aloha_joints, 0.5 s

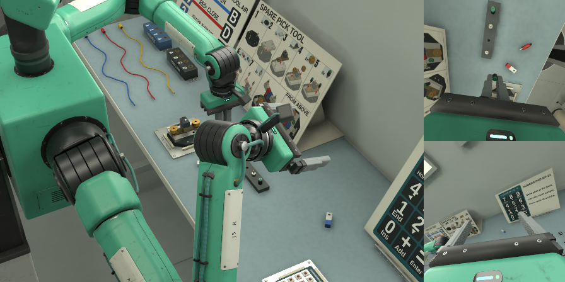R joints 11 65 45 138 80 -87 -135, 434 -425 1360, 90 18 -40, 4 -94 -34, 110. L joints 87 30 -98 107 -96 81 -11, 524 74 996, 0 0 -100, -100 -1 0, 10. Torso joints 726. Base. Camera -122 -1189 2125, 33 69 -64, 89 -45 -2
[1.517, 0.517, -1.719, 1.875, -1.675, 1.414, -0.190, 0.10, 0.199, 1.134, 0.781, 2.406, 1.403, -1.526, -2.356, 1.00, 0.726, 0.000, 0.000, 0.000]

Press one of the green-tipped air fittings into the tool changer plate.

[1.550, 0.849, -1.772, 2.127, -1.700, 1.395, -0.231, 0.00, 0.207, 1.149, 0.777, 2.396, 1.412, -1.524, -2.351, 1.00, 0.721, 0.000, 0.000, 0.000]
